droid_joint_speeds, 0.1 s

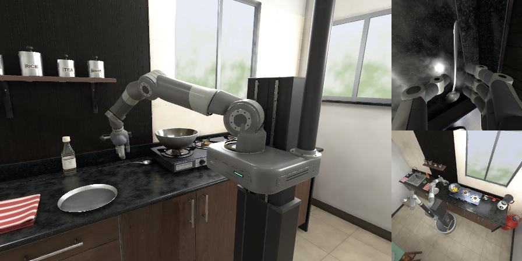R joints 58 69 -23 55 -10 49 29, 277 -780 933, -19 -38 -90, -25 -87 42, 33, tips 0 -29 176, 30 26 178, 0 27 178, -30 27 178. Torso joints 855. Base. Camera 585 495 1346, -54 -81 -21, -83 55 1

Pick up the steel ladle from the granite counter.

[0.15, 0.24, 0.04, -0.19, 0.05, -0.11, -0.02, 0.79, 0.000, 0.000, 0.000, 0.000, 0.000, 0.000, 0.000, 0.000, 0.000, 0.000, 0.000, 0.000, 0.000, 0.000, 0.000, 0.00]
